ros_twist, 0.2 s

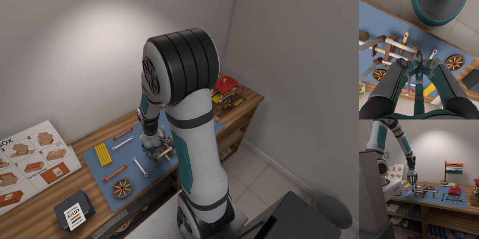R 431 -62 163, 1 3 -100, 49 87 3, 10, tips 0 -12 146, 13 -3 146, 8 11 147, -8 11 147, -12 -3 147. Base. Camera 2 135 887, 51 -43 -74, -65 -76 0

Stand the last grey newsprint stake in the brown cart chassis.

twist: {linear: {x: 0.000, y: 0.000, z: 0.000}, angular: {x: 0.00, y: 0.00, z: 0.00}}
gripper: {position: 0.021}
thumb: {thumb_x: 0.000, thumb_y: -0.016, thumb_z: 0.003}
index: {index_x: 0.013, index_y: -0.006, index_z: 0.002}
middle: {middle_x: 0.015, middle_y: 0.017, middle_z: 0.003}
ring: {ring_x: -0.011, ring_y: 0.016, ring_z: 0.004}
little: {little_x: -0.016, little_y: -0.005, little_z: 0.004}
cmd_vel: {linear: {x: 0.000, y: 0.000}, angular: {z: 0.00}}
